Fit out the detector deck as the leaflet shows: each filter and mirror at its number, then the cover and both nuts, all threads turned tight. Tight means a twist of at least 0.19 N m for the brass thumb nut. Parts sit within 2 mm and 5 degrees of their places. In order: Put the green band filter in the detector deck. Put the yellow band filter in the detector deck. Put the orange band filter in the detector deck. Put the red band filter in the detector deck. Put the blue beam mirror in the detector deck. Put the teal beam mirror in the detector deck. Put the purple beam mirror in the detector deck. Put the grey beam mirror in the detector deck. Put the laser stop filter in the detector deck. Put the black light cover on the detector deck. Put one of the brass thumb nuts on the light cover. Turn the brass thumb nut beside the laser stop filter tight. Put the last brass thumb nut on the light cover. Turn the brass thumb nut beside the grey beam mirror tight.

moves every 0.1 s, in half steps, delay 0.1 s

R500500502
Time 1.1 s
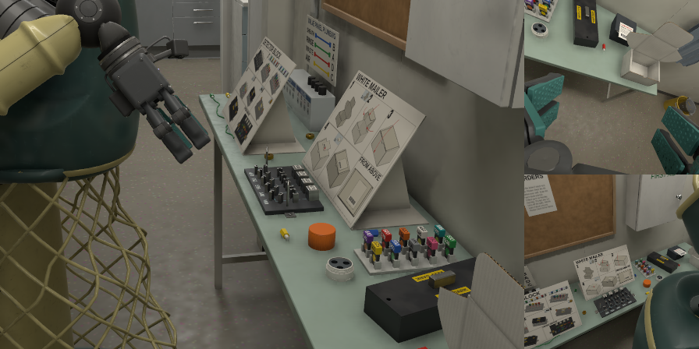C523 R480583464563576486511473404112e349603432

hold
R502498500
R504498500498498502500
R508498501
R510498499496496502500
R512498497496494504500e503476490
R514498497494494504500e505468488
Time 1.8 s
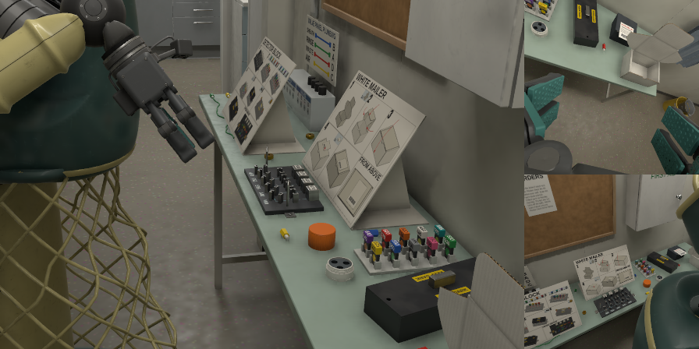C523 R481583464563577486513472405112e350601430

R518498499494494504500e507466486
R522498497494492506500
R524498498492490505500
R526498498492490505500e515456485
R528498498492488507500
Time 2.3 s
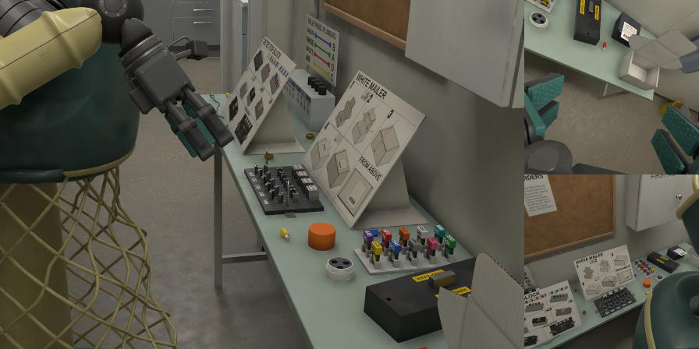C523 R487583462560579486523466409112e354588426

R534498500490486507500
R538500502490486507500
R540504503490486507500e533442486
R542504505490484507500e533440486
R546504507490484507500e545442489
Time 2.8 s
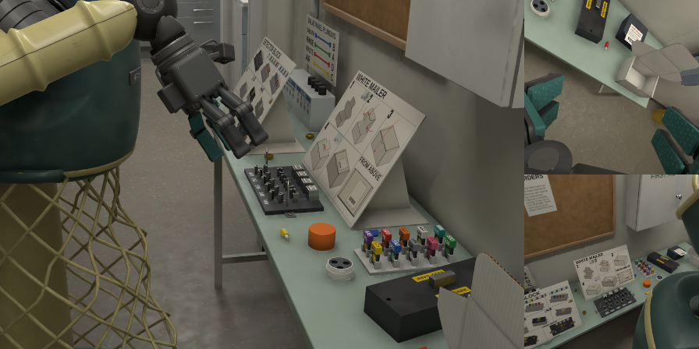C523 R497583462555582486537460416112e363573421

R550506509487482509500
R551508511487482509500
R553514517489480509500
R555514519490480507500
R557516522490480507500e566450498
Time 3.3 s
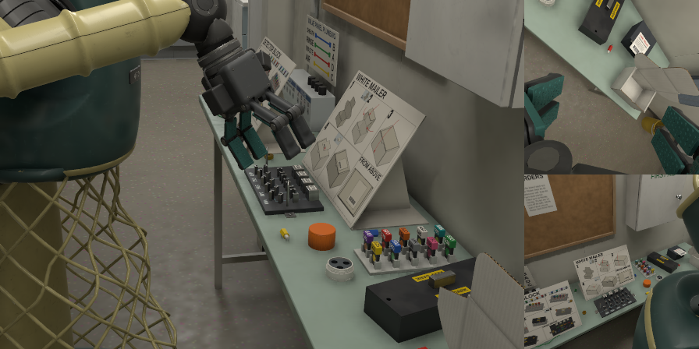C523 R510586464551585486553456428112e376559419

R559520526489478509500e574458501
R562524530489476509500
R562526534490476507500
R560530536490478507500
R560532540492478507500e579470511
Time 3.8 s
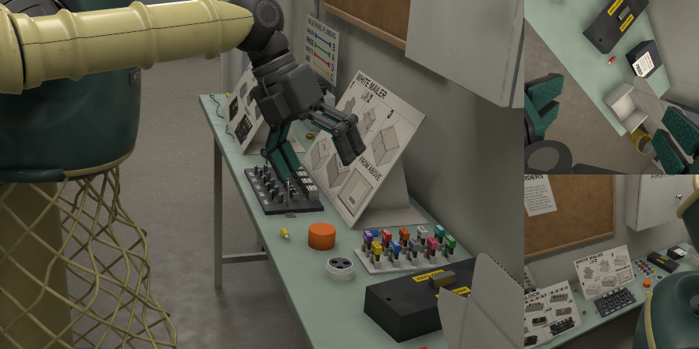C523 R529593472545588487572455447112e401543420

R559534546492476507500e583474515
R557538548492476507500e581478517
R555540550494476506500e581482521
R553542553494476506500e581486523
R551544553494476506500e581490525
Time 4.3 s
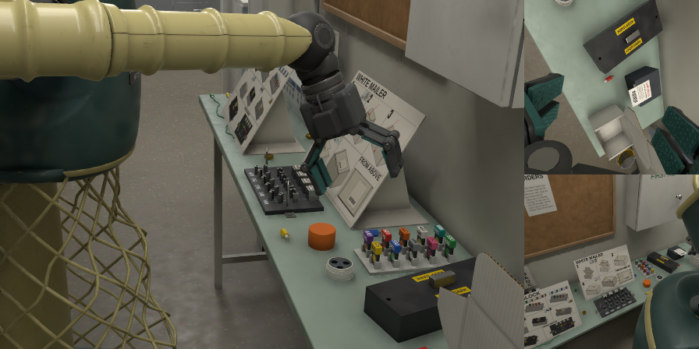C523 R545604485541591490585458469112e425537425

R549546555496476506500e578494527
R544546559496478506500e576498529
R540546559496480506500e574502531
R538546559498480504500
R534546558498480504500
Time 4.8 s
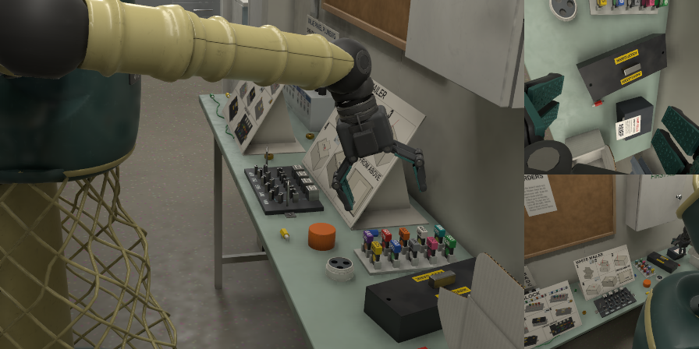C523 R558617500536593494592463490112e446537433

R531544556498480504500
R527542556498482504500
R525540554500482504500e550516527
R521540551500484504500e547520525
R517536545500486502500
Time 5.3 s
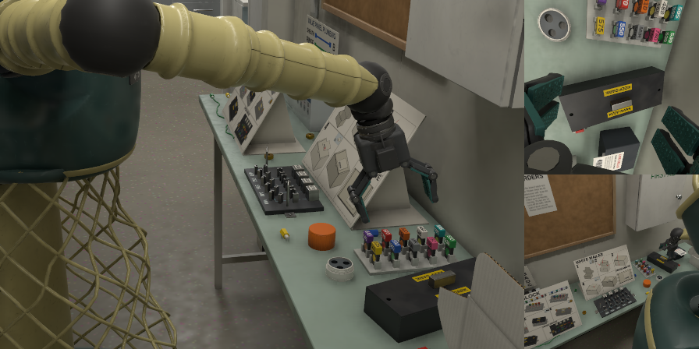C523 R566628514533594498594467506112e459539441

R515532545500488500500
R511528541500488502500
R510524535500490502500
R508520529500492500500
R504518524500494500500
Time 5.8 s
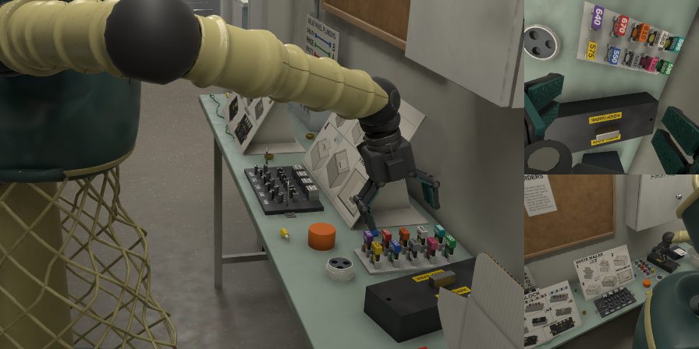C523 R570638526530595501594470518112e471542448

R503512518500494500500
R503508512
R502504506
hold
R500498500
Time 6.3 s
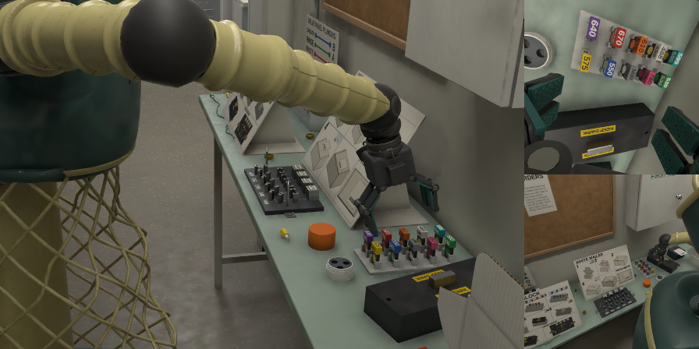C523 R571640530530595502593470521112e473543450

hold
hold
R515508509498504498460
R531518520498508498460
R548528531500514500460e546518539
R562530536504518502460e553526547
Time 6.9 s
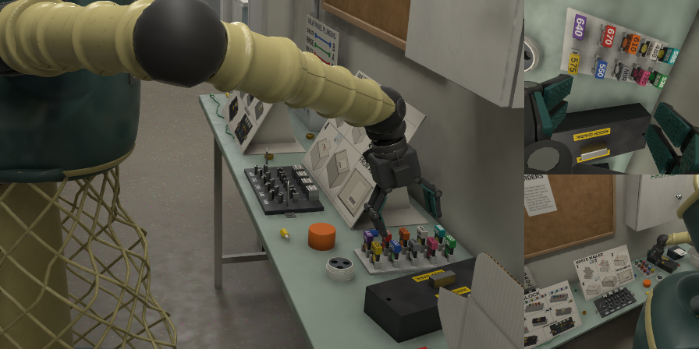C523 R576643532531595501594469517086e477544453

R564524534511514511460e551532547
R558518526517508515469
R541512513519502515500
R522508499517496511500
R507512488520492507500
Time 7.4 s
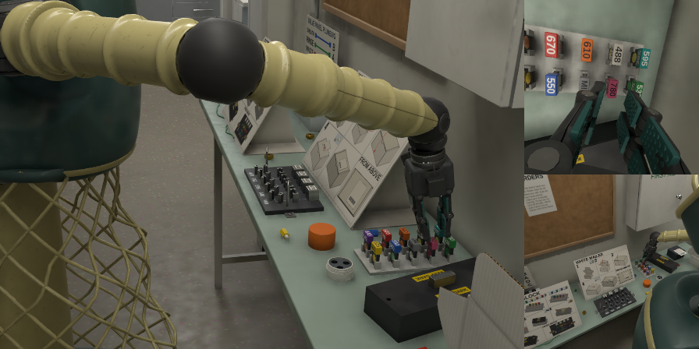C523 R590649538520597511598479506027e488552463

R501518484520490505500
R510516495511488509500
R525508512501486514500
R540500533493484518500
R546496541489486519500
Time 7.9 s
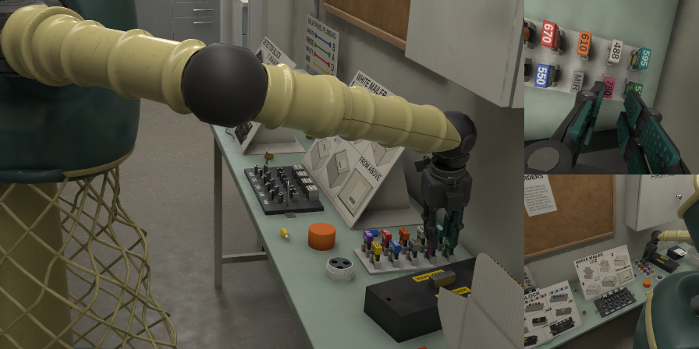C523 R596652539506598521598491517027e494561469

R536500532489490515500
R523506519491494509500
R509504509
R502500504498500502500
hold
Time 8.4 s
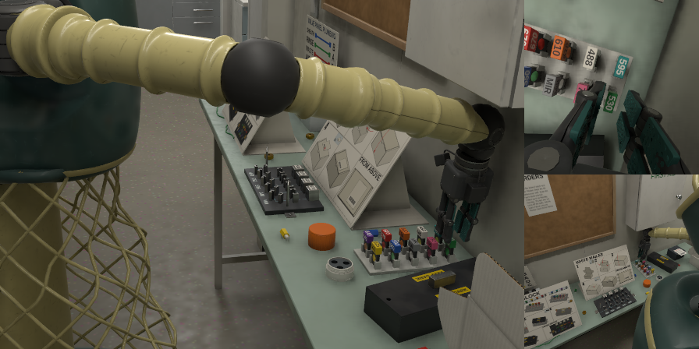C523 R602652544496599515598500522027e502562481

hold
hold
hold
R498508500
R498516500500500498500
R498522500
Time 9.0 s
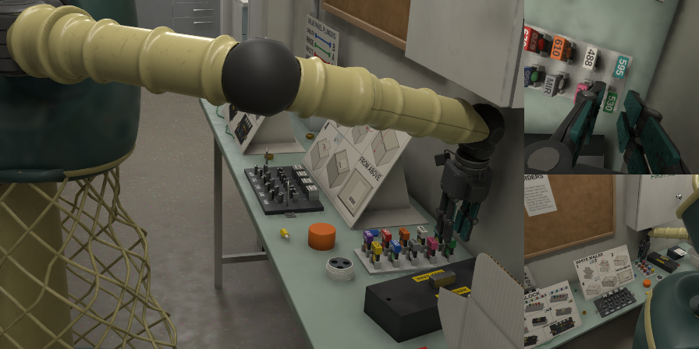C523 R601654544496599515598500522027e502563481

R500520500
R500514500
R500508500
hold
hold
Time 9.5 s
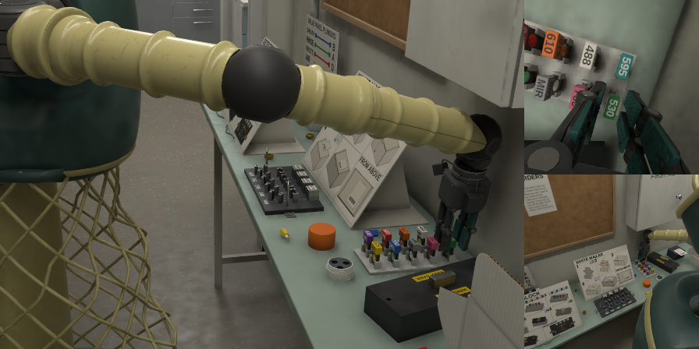C523 R601658544497599515598500522027e502565481

R500498502500500500473
hold
hold
R500500500
hold
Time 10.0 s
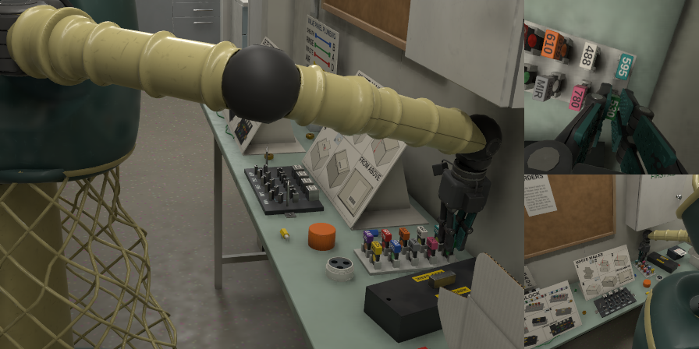C523 R601658544497599515598500522012e502565481

hold
R500484500
R500470500
R498466500500500498500
R496474500502500496500
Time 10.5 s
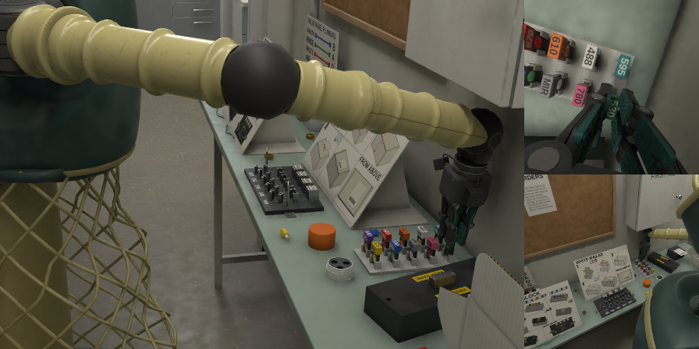C523 R601653544497599515598499522012e502562480

R492484500507500490500
R486492499509500483500
R474492500514500473500
R466486506518498467500
R459476513516498471500
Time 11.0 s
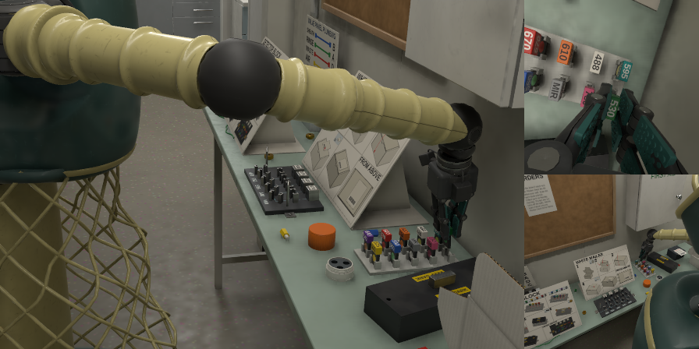C523 R597650544514596522596481521012e495560470

R456466525509500477500
R453454541503500484500
R447446551496500494500
R436448556492500501500e498458502
R426458559490500505500
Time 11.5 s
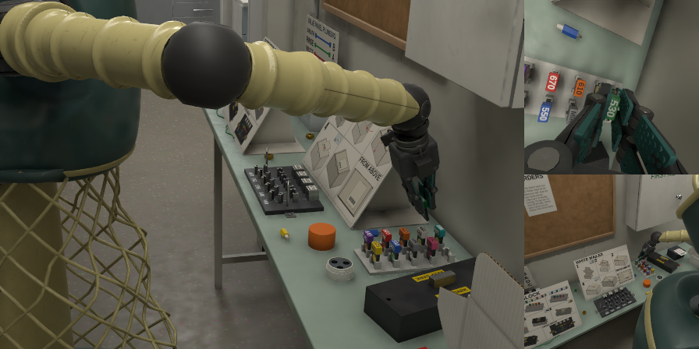C523 R582637555529592525592466521012e484551459

R418478559492500505500
R412492561494500508500
R414502565495500510500
R421506571495500510500e522490527
R431508582495500510500
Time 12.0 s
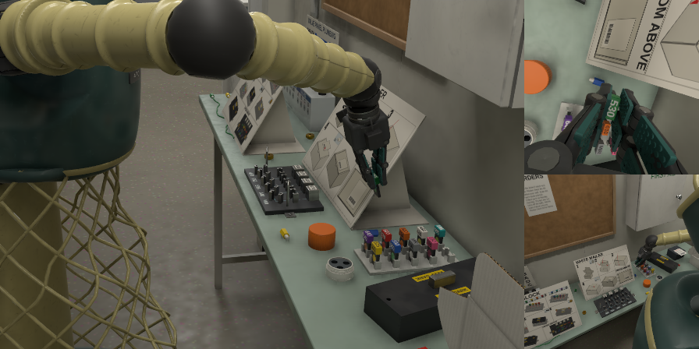C523 R561635571524595520593472522012e486544462

R440506588495500510500
R444506593498500508500
R446510593498500508500
R446512593499500510500e546510567
R448514593499500510500
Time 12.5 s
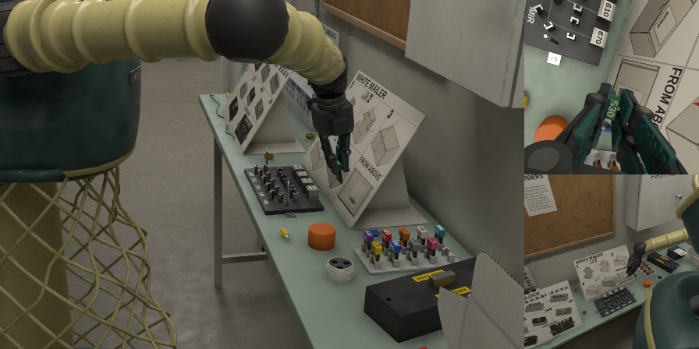C523 R543638598515597517596481523012e500542480

R448516591499500510500
R446516593499502510500
R444514593501502512500
R446514591501500512500
R448514591499500512500e533522580
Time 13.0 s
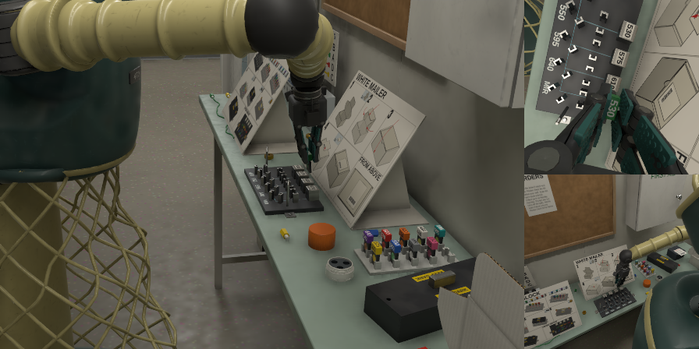C523 R529642623505599516597491522012e511545502

R446514589499502512500e531526584
R451514579499502510500e524520572
R462516566500502508500e518520561
R476522539
R489522515502500502500
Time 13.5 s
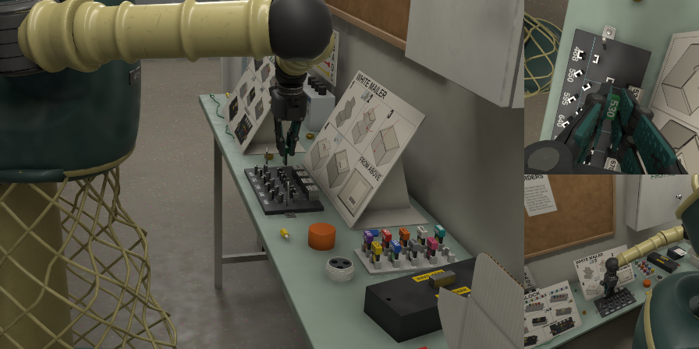C523 R518647643497599514598500521012e517551520

R498514504
hold
hold
hold
R496508504490498497500
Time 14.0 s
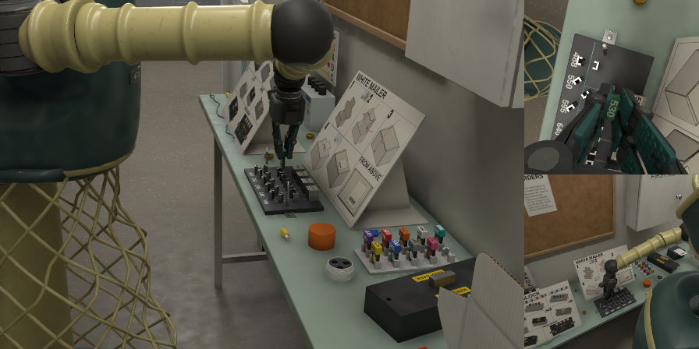C523 R517649643497599515598500521012e518552521

R494514508482498497500
R497512508
R500508504
R496504496
R494504496500500498500
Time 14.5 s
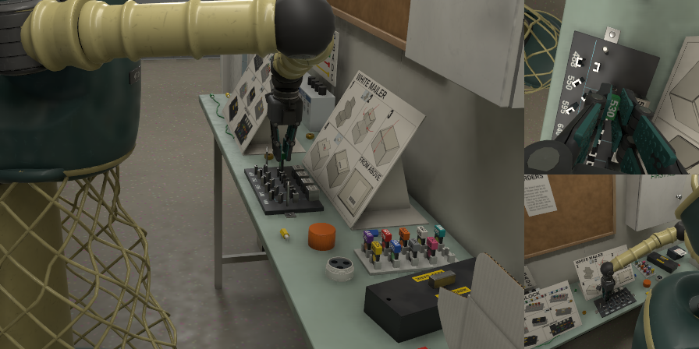C523 R516651644498600508598501522012e519551528

R496502502502500500500
R498502504504500502500
R500502500506498502500
R502502498510500503500
R502504498508500502500
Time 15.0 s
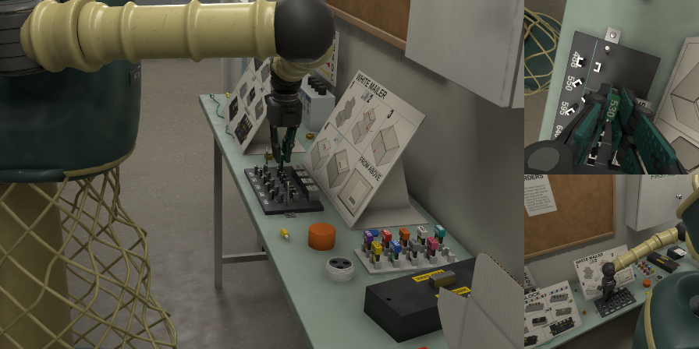C523 R516652644497599511598500522012e519552526

R500504498506500502500
R498504498
hold
hold
R500508500
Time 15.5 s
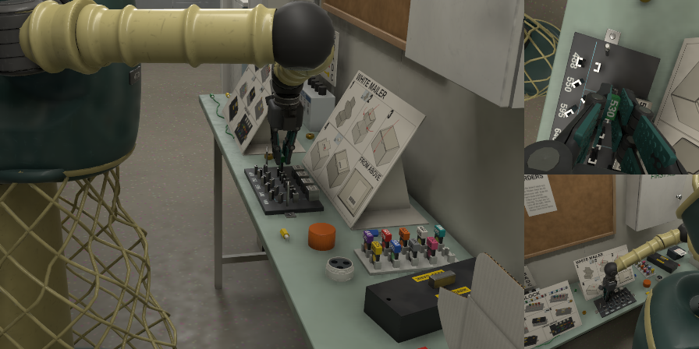C523 R516653644496599515598500522012e518554522

R500516500
R500518500
R500516500
R498512500
R498508500500500498510
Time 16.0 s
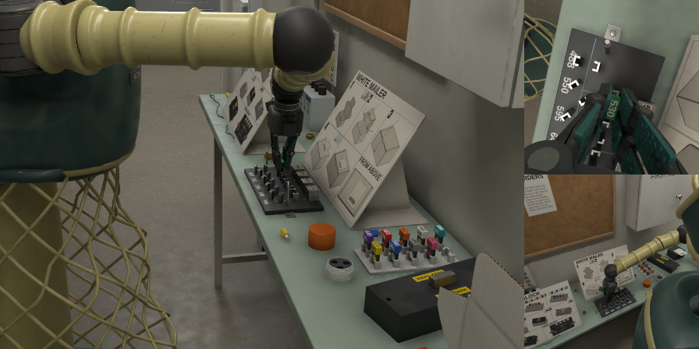C523 R516657643496599515598500522012e518557523

R500504500500500500508
R500500502
hold
R500496500
R500484500
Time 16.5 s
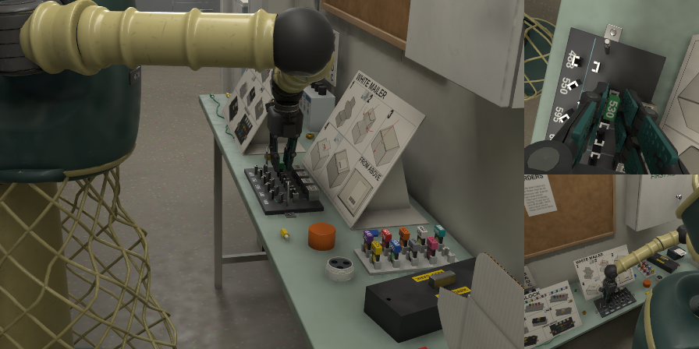C523 R516657644496599515598500522020e518557523

R500470498
R502466492
R509468481500500498500
R521480457498500496500
R534488434498500494507e484488439
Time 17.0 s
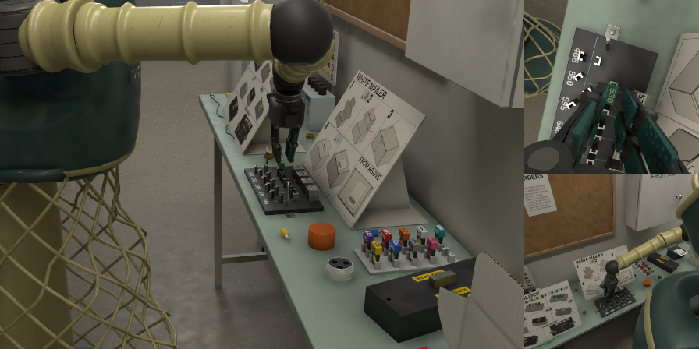C523 R519649639498599514598499522020e517551517

R541494414498500494500
R544496407498498494500
R546496407498500494500
R544496407496500494500
R544498405496500494500
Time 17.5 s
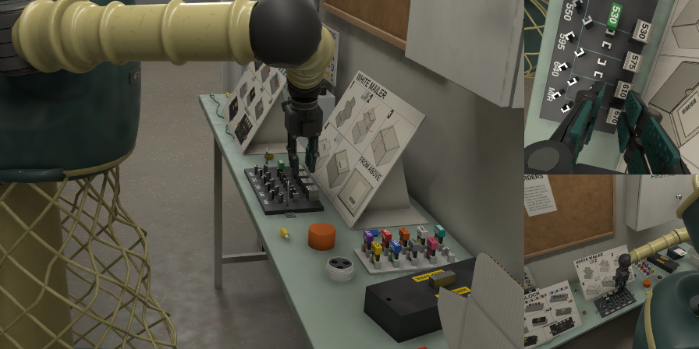C523 R531648613504599513597493522027e509547496

R544500405496500494500e464494430
R544502405496500496500e464496434
R544502403494502496500e464496438
R542500404494502498500
R540502404494500500500
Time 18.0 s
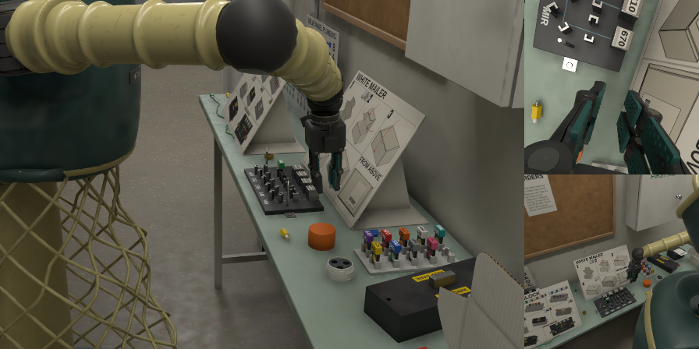C523 R541648589508599510597490522027e500546480

R542502404494500500500
R542504402494502502500
R538504404494502504500
R538504404494500506500e468506460
R538506404494500506500e472508466
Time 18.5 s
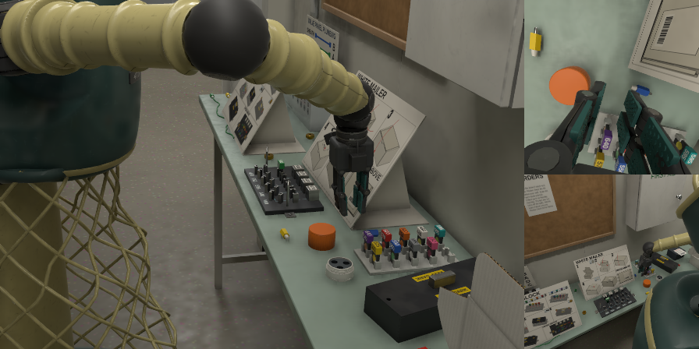C523 R553649559505600505597494522027e489545464

R538508404494500506500e476510470
R534506412494500506500e479504477
R527510426496500506500e485504483
R519512449496500504500e493510490
R512514471e498510496
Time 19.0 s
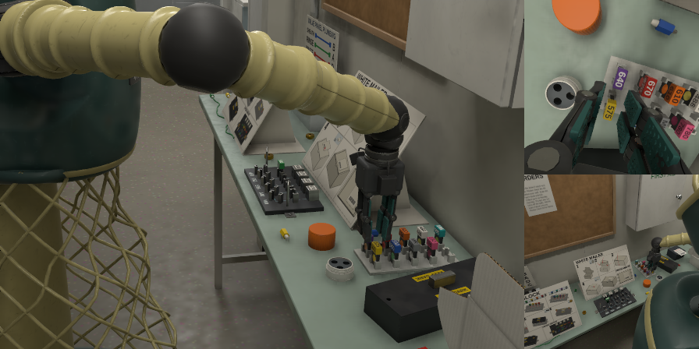C523 R561652538500600501598499522027e484547459

R505512488e500504500
R502504496
hold
hold
R500506502
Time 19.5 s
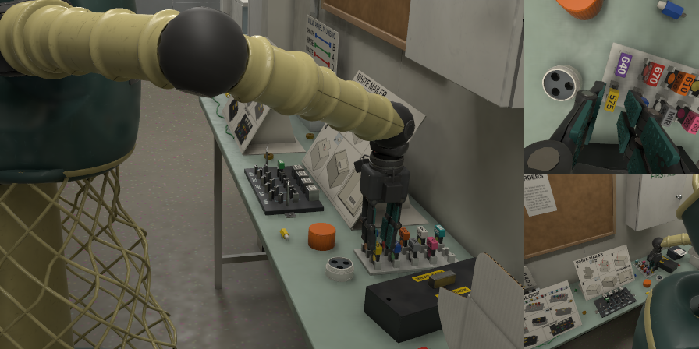C523 R562653535500600500598500522027e483548458

R500512502
R500514502
R500514502
R498512500
R498508500
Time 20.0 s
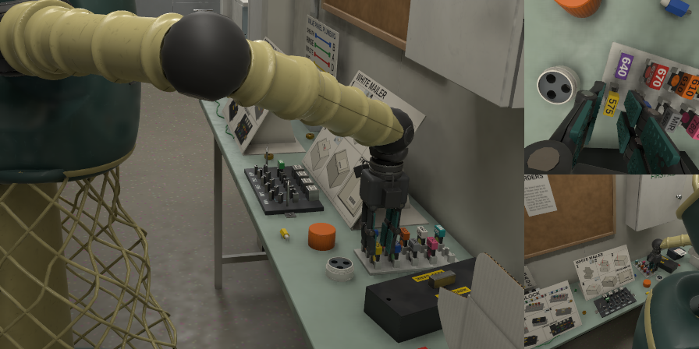C523 R562657535500600500598500522027e484550459

R500504502
hold
hold
R500498502500500500473
hold
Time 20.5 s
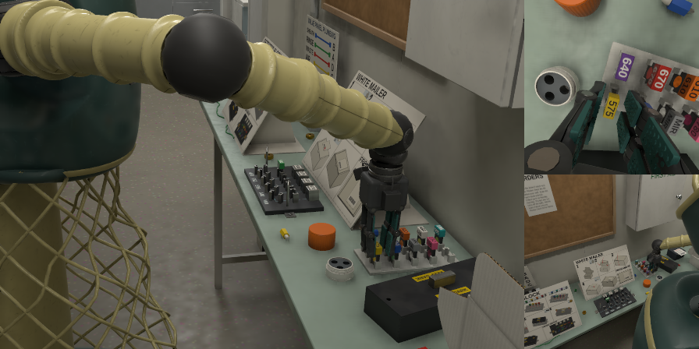C523 R562657536500600500598500522027e484550459

hold
hold
hold
hold
R500484500
R498466500
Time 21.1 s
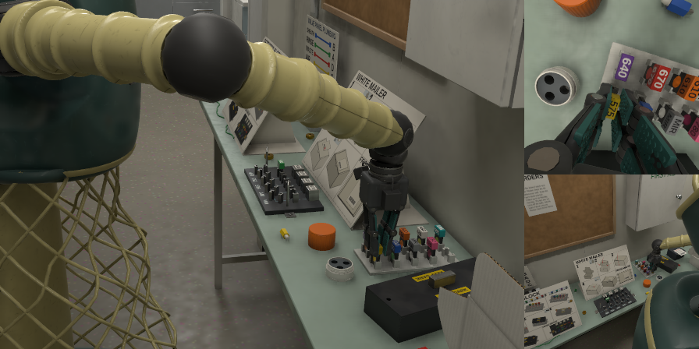C523 R562657536500600500598500522012e484550459

R490458505
R477462513498500500500
R458468533498500496500
R442474557499500492500
R445482581499498492500e513484517
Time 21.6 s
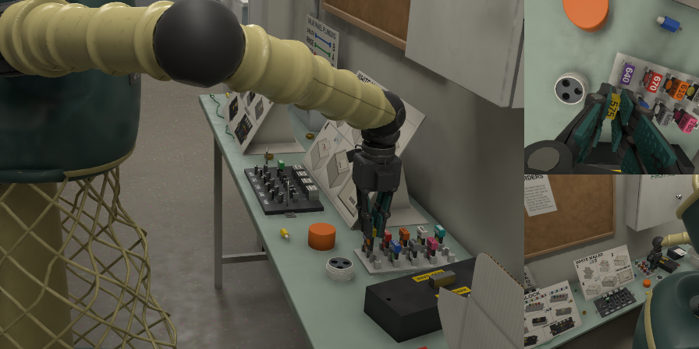C523 R557648539502600499598498522012e482544457

R458490598502498492500e528492532
R465496606504500492500e536496540
R465496606504500492500e539498547
R461496604502498494500e543498553
R459494604502498496500
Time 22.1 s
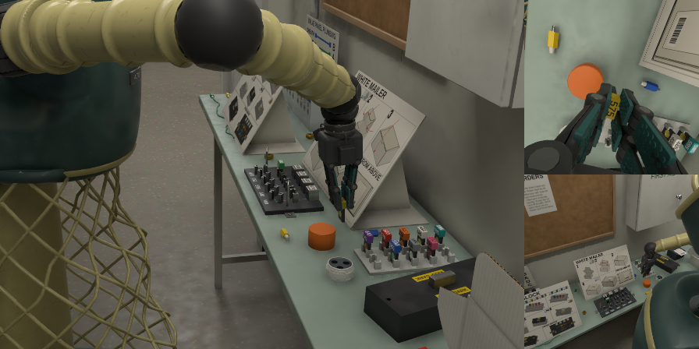C523 R544645568511599501597489523012e492541469

R459498604
R461500604504500502500
R461498604504500504500
R460498602502500504500e543508575
R458500602500500506500e543510581
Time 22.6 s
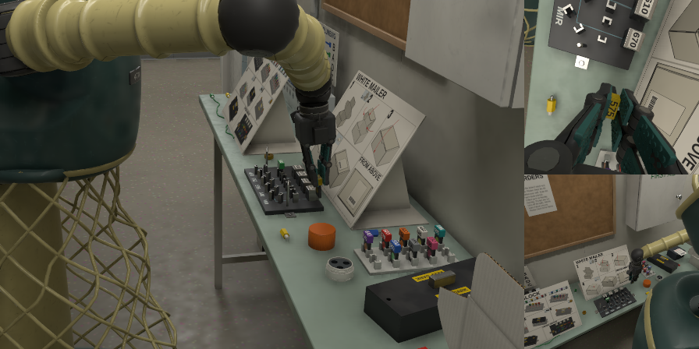C523 R533645597510599502597489523012e505541490

R457500604500500508500e542512591
R459500604498500508500e540510597
R460500600498502508500
R462502588499502510500
R469506572500500508500
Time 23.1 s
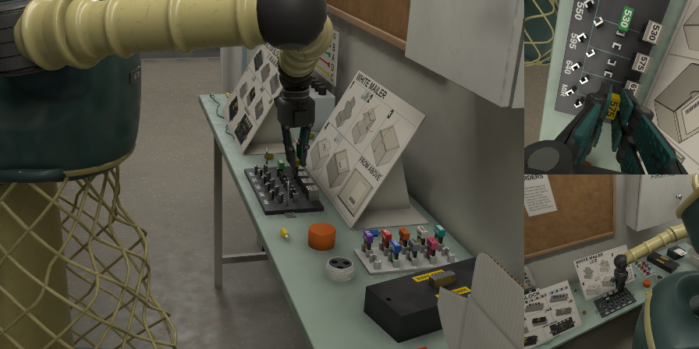C523 R522645625503600500597497522012e515543515

R481514543500500504500
R491520517
R498514504
R500504500
hold
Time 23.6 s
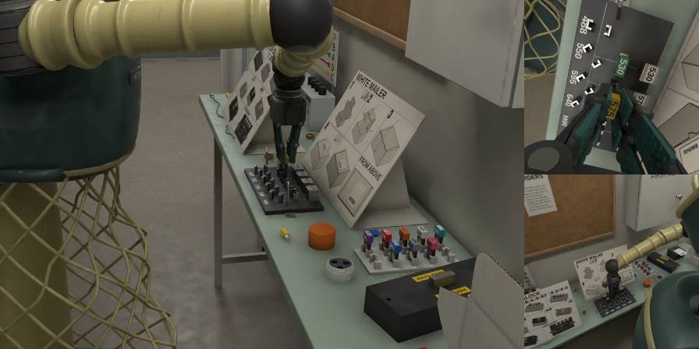C523 R519648633500600500598500522012e517546521

hold
R502506498508500502500
R504512496516500505500
R504512494512500503500
R502508496
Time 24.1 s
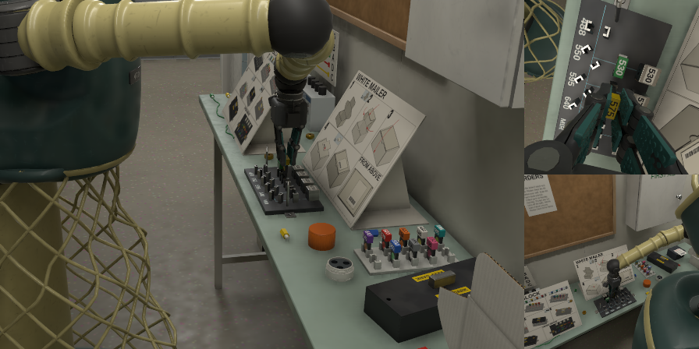C523 R519650633498600505598501522012e516549517

R496504502
R492502501
R496502498498500500500
R500502496496500500500
R500502500492500499500
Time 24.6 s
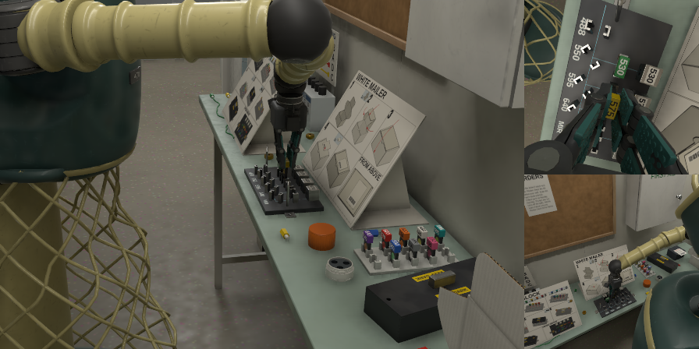C523 R519651632499600507598500522012e516550516

R500502504490500499500
R500504506492500498500
R500506504494500498500
hold
hold
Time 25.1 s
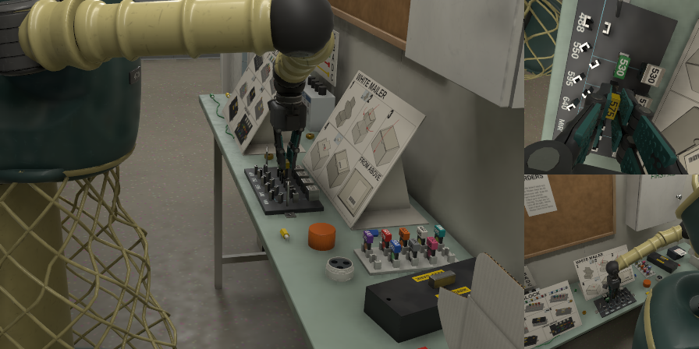C523 R519652633500600500598500522012e517548522

hold
R498508500
R498516500
R498520500
R498518500
